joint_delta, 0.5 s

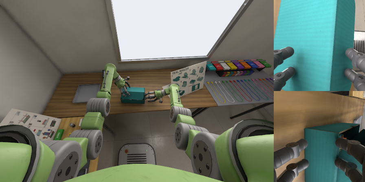R joints 15 26 13 34 90 -113 -76, 555 -118 59, 0 83 -56, -1 56 83, 43, tips 19 -25 146, 18 33 148, -18 33 147, -18 -26 146. L joints -2 22 45 26 69 -124 50, 584 73 150, -13 -43 -89, -99 0 15, 80, tips 18 48 147, 18 -48 147, -18 -48 147, -18 51 146. Torso joints 775. Base. Camera 103 -2 831, 57 -1 -82, -2 -100 0

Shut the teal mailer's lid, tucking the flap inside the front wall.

R495507491494485511496484t500500500i500480496m500480497r500500500 L501548432488472545459501t500499500i500500500m500500500r500488500 T499 B500500500
